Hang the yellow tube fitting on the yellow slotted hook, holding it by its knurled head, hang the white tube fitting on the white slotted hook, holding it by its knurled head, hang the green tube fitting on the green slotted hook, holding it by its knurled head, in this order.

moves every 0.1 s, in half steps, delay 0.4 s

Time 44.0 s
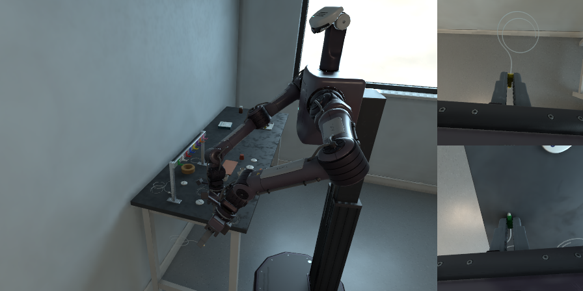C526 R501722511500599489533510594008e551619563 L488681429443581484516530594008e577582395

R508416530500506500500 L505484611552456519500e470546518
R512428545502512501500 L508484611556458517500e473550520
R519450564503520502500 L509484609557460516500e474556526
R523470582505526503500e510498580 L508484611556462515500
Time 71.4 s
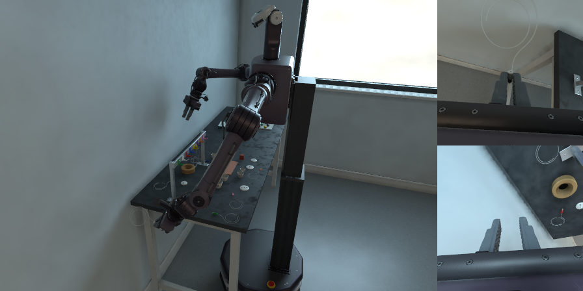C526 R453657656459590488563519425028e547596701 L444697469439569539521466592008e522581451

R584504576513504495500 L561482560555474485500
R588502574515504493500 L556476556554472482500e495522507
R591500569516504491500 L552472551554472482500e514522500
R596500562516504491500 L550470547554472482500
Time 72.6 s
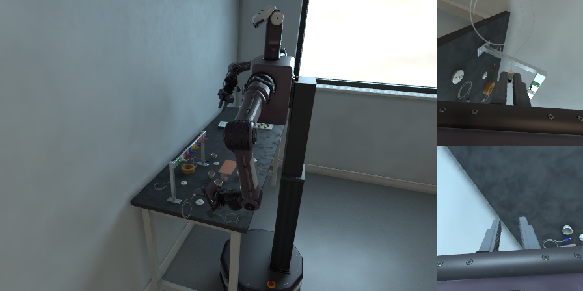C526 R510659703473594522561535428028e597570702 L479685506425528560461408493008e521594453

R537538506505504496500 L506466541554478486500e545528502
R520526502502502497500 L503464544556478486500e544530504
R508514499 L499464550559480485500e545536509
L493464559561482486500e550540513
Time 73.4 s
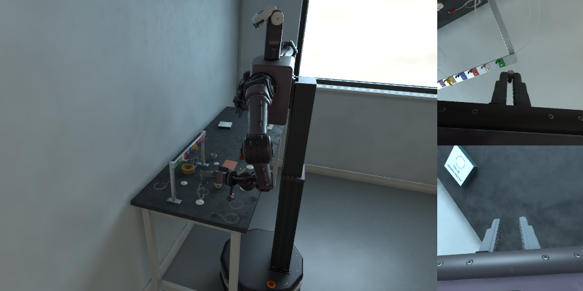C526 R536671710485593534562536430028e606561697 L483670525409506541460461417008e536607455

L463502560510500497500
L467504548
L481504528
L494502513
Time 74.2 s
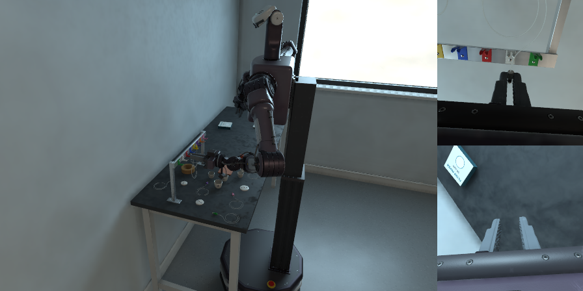C526 R536671710485593534562536430028e606561697 L469665552405500532468500405008e549627467

L500500497
hold
L501500496
R499498494 L500500493
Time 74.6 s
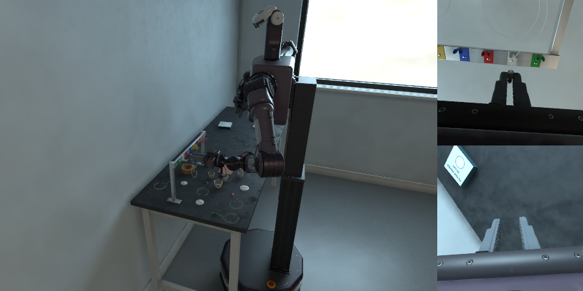C526 R536671710485593534562536430028e606561697 L470665553405501533467500405008e549627468

R500498493
L501500496
hold
L501500498
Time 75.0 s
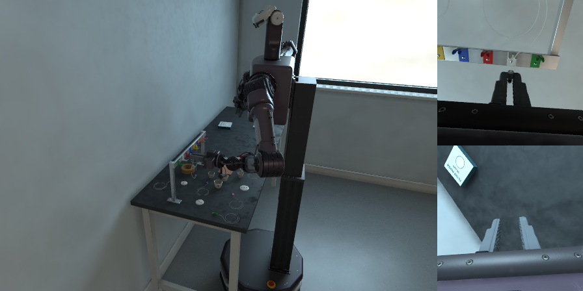C526 R536671710485593534562536430028e606561697 L469666552405501533467500405008e548627468

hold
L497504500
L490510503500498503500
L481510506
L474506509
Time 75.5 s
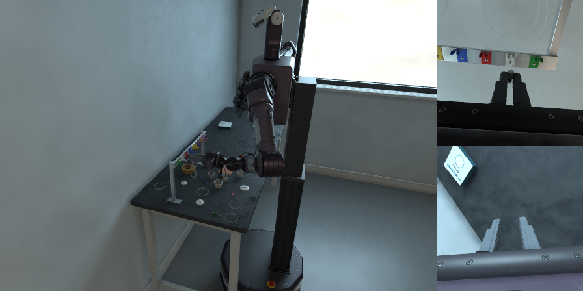C526 R535671709485593534562536430028e606561697 L469666552405501533467500405008e548627467

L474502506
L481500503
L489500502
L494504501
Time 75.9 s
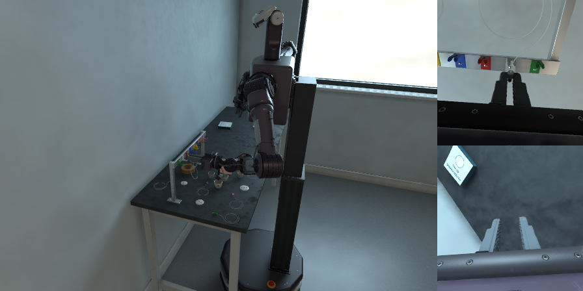C526 R535671709485593534562536430028e606561697 L466668553405499532468500405008e548630470

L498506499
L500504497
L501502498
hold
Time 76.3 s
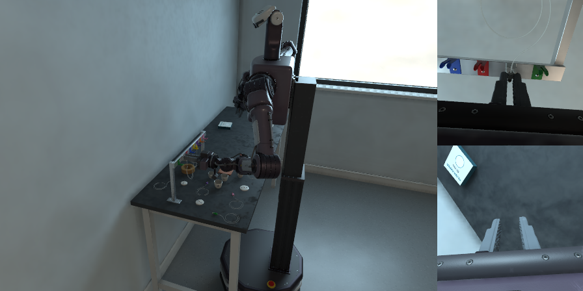C526 R535671709485593534562536430028e606561697 L461668555405499532468500405008e546631471

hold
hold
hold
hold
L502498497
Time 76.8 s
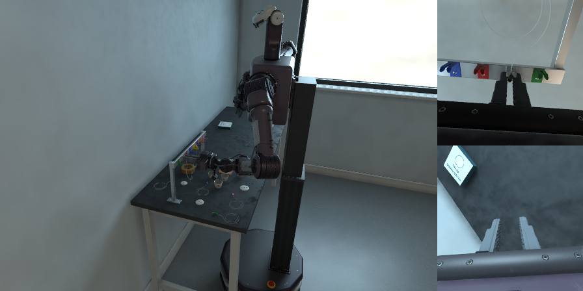C526 R535671709485593534562536430028e606561697 L461669555405499532468500405008e546632472

hold
hold
hold
L502500497500500500520
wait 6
L509498494
L521496490
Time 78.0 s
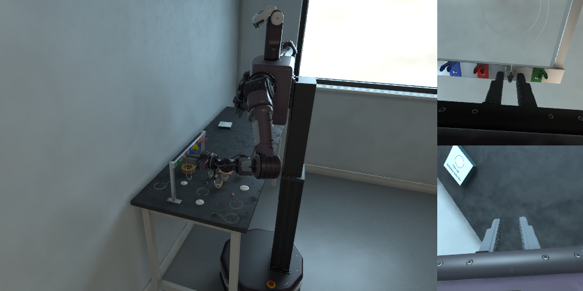C526 R535671709485593534562536430028e606561697 L461669555405500532468500405027e546632472

L540492484
L555490480
L562494478501504496500
L560502476502508490500
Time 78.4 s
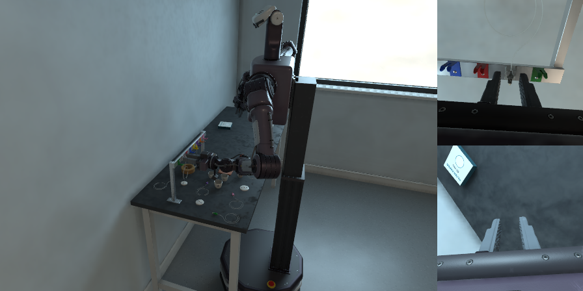C526 R535671709485593534562536430028e606561697 L462669554405500532468500405028e547631471

L547516479504512481500
L534526482502516472500
L524534483501516467500
L520538485500516466500
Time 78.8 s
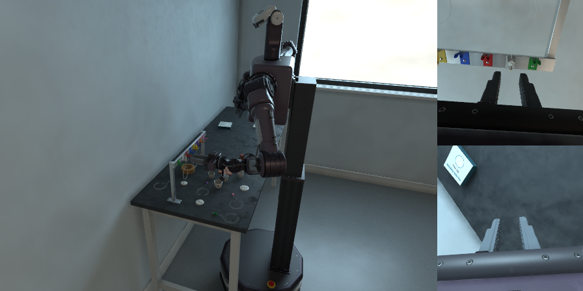C526 R536671709484593534562536430028e606561697 L473668551406501533467500406028e550626467

L520538485497514466500
L524536483495512465500
L528536478492510465500
L530536475490510466500
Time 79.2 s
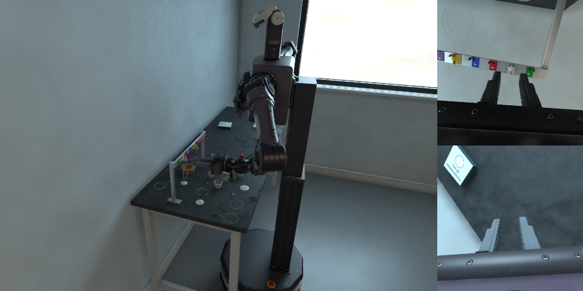C526 R535671709485593534562536430028e606561697 L481673547412519543458509410028e547615458

L532536471488508465500
L535536468487506466500
L536534462483504469500
L537534458480502469500
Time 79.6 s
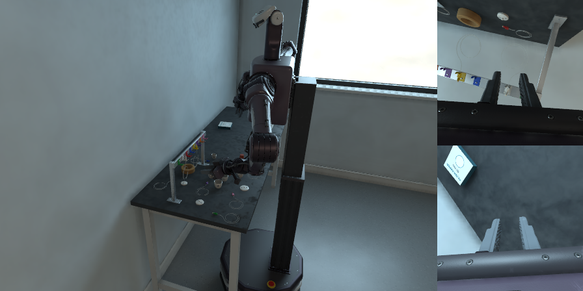C526 R535671709485593534562536430028e606561697 L486681543424542550453518413028e538603453

L538532453479502471500
L537532448476502471500
L534532441475500473500
L528532439473498476500
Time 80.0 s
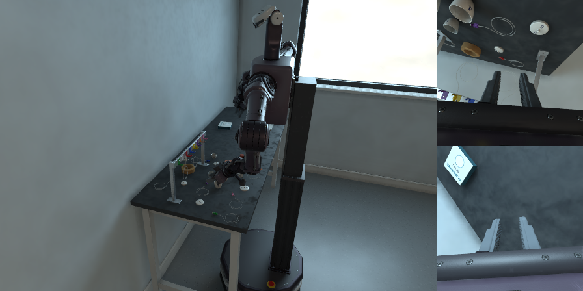C526 R535671709485593534562536430028e606561697 L493689536440565547454520413028e529591451

L522538437470498479500
L515544440472498481500
L507546456479498485500
L496544478486498492500
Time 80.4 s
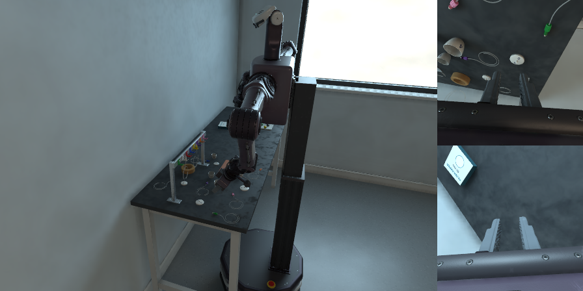C526 R535671709485593534562536430028e606561697 L501697525457583534458515411028e522582451

L496534492
L496520499498500499500
L499510502
hold
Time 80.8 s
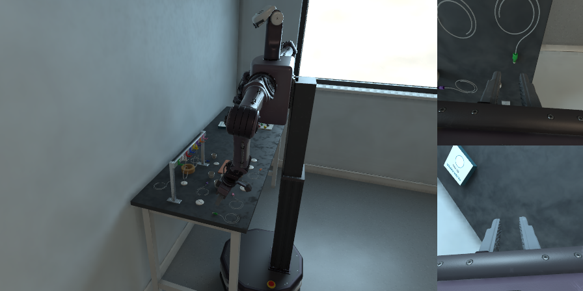C526 R535671709485593534562536430028e606561697 L503706513469594516460502408028e522582451

hold
hold
L498510499
L494522501
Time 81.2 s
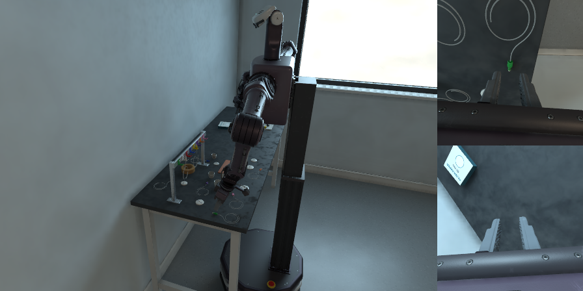C526 R535671709485593534562536430028e606561697 L502711512470594513461500408028e525587451

L490530503
L489534505
L492530504
L495524504
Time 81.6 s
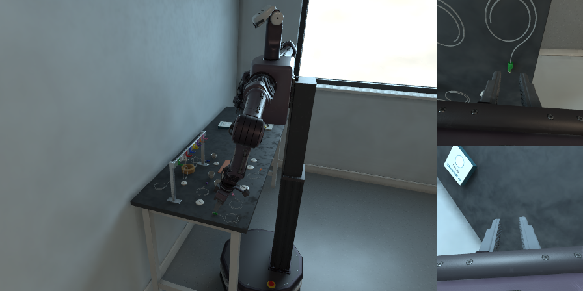C526 R535671709485593534562536430028e606561697 L502713512470595513461500408028e526588451

L494516501
L497510500
hold
hold
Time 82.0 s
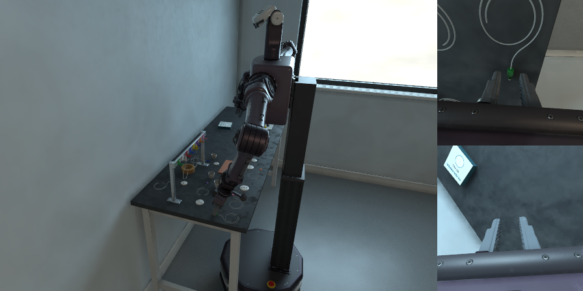C526 R535671709485593534562536430028e606561697 L500720513470595513461500408028e530596452

L501500498498500499472
hold
hold
hold
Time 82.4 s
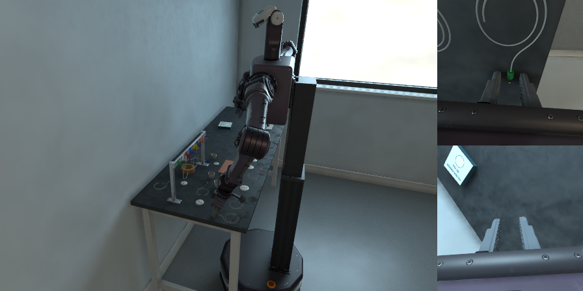C526 R535671709485593534562536430028e606561697 L499722514470594513461500408028e531599453

hold
hold
hold
hold
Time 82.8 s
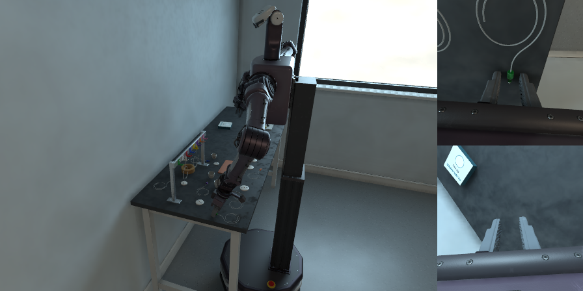C526 R535671709485593534562536430028e606561697 L499722514471595512461500408022e531599453

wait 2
L506488499
L511472495
L517450493
L523432492
L523424492502500501500
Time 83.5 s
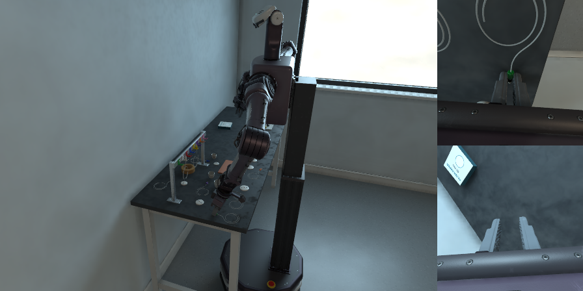C526 R535671709485593534562536430028e606561697 L499722514471595512461500408008e531599453

L520426492504500505500
L510434500507498515500
L495442507511498527500
L482446512512498535500
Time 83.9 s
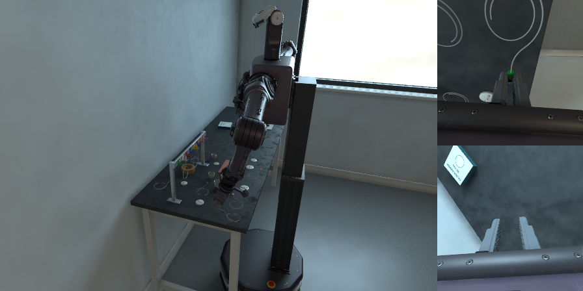C526 R535671709485593534562536430028e606561697 L502712512471595512461500408008e525588451

L470448518512498538500
L460450526512496538500
L454450534512496538500
L448446539514498539500
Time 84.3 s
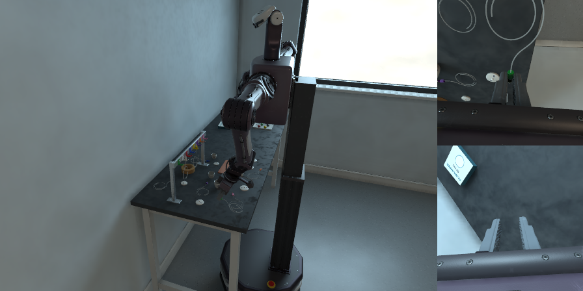C526 R535671709485593534562536430028e606561697 L504697512461591516461500408008e518575452

L444446541515498538500
L444446541514498536500
L447448541514498536500
L448456539515498538500
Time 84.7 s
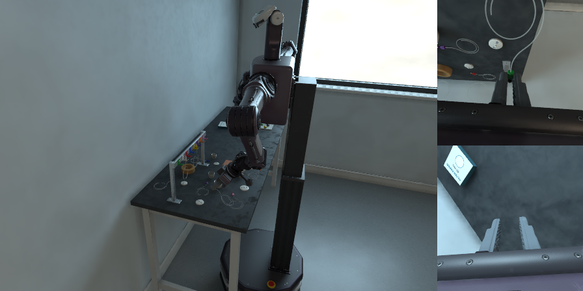C526 R535671709485593534562536430028e606561697 L495686518438575523464499407008e523582451

L448462539515498538500
L453472540514498536500
L456480535514500536500
L462486530514500536500
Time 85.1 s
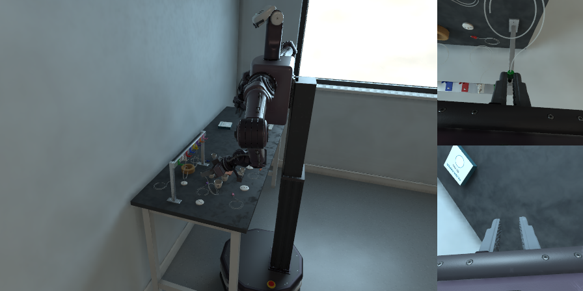C526 R535671709485593534562536430028e606561697 L483674527420552529465499406008e530592451

L470488525513500534500e518566534
L477490518512500528500
L484494513508500520500
L490496508505500511500
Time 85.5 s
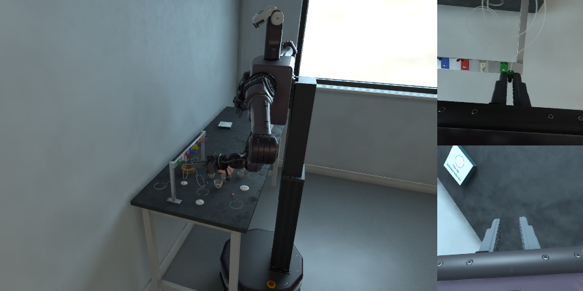C526 R535671709485593534562536430028e606561697 L472668536408524532467499406008e539608455

L496498502
L500500500
hold
hold
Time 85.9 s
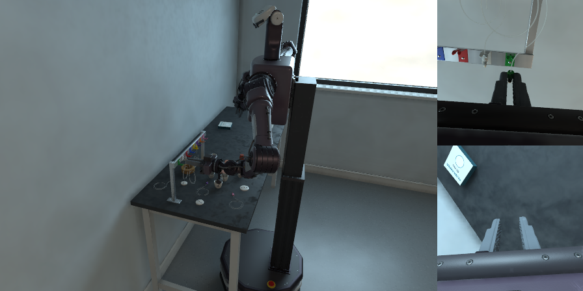C526 R535671709485593534562536430028e606561697 L466666541406501533467500406008e542620461

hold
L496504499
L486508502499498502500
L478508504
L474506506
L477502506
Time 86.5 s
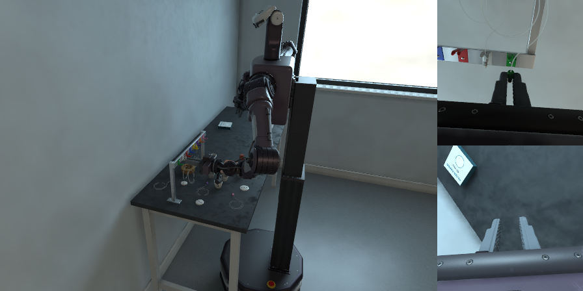C526 R535671709485593534562536430028e606561697 L465666542406500533467501406008e543621462

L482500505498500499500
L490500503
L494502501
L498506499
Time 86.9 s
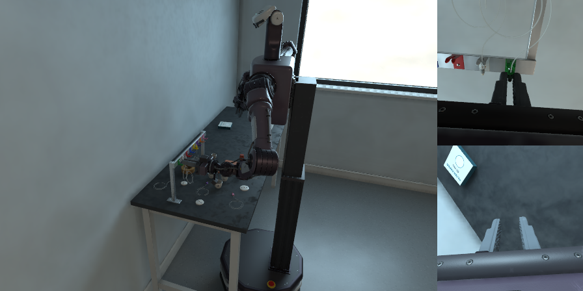C526 R535671709485593534562536430028e606561697 L460668543405499532468500405008e542623464

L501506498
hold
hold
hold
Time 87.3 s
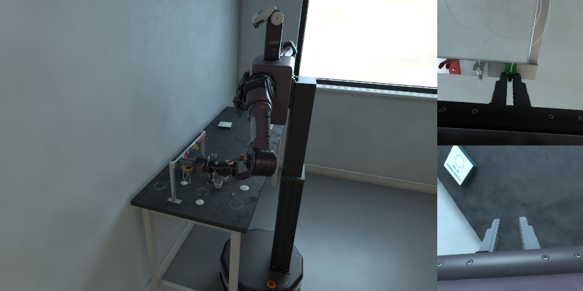C526 R535671709485593534562536430028e606561697 L457668544405500532468499405008e541624465

L502500497500500500520
hold
hold
hold
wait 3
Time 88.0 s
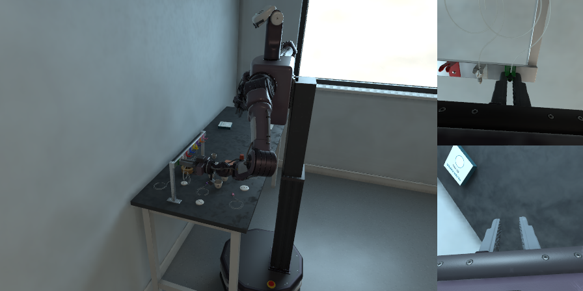C526 R535671709485593534562536430028e606561697 L457669544405500532468499405008e541625465

hold
L507498497
L516498494
L534496487
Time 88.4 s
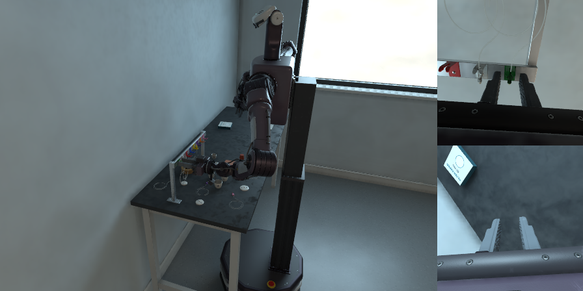C526 R535671709485593534562536430028e606561697 L457669544405500532468499405028e541625465

L555492480
L574490474
L584490471e540472484
L581492471502500501500e557472488
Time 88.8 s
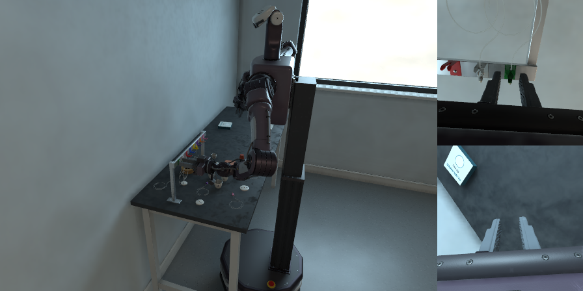C526 R535671709485593534562536430028e606561697 L459669544405500532468499405028e541624465

L572492474e559474492
L553494481e545480495
L530496489
L513498495
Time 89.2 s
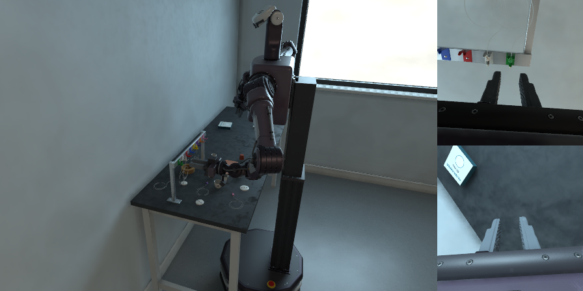C526 R535671709485593534562536430028e606561697 L473667538405501532468499405028e547619461

hold
hold
hold
hold
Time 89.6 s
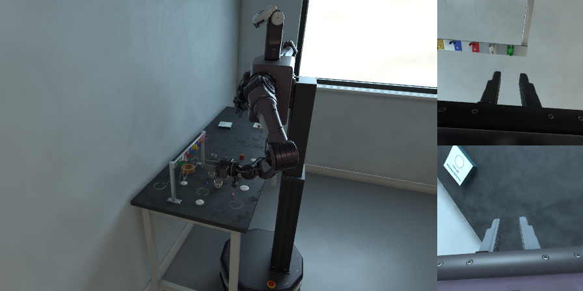C526 R536671709484593534562536430028e606561697 L485666534405500532468500405028e557614460

hold
hold
hold
hold
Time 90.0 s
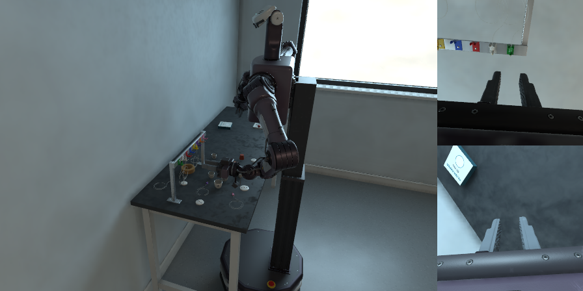C526 R535671709485593534562536430028e606561697 L486666534405500532468500405028e557614460

hold
hold
hold
hold
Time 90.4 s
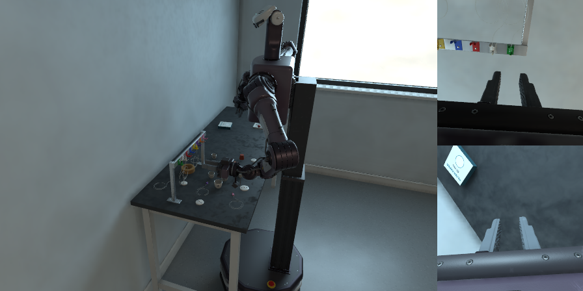C526 R535671709485593534562536430028e606561697 L486666534405500532468500405028e557614460

hold
hold
hold
hold
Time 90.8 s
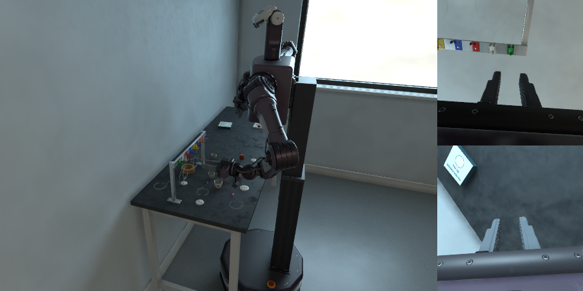C526 R535671709485593534562536430028e606561697 L486666534405500532468500405028e557614460

done
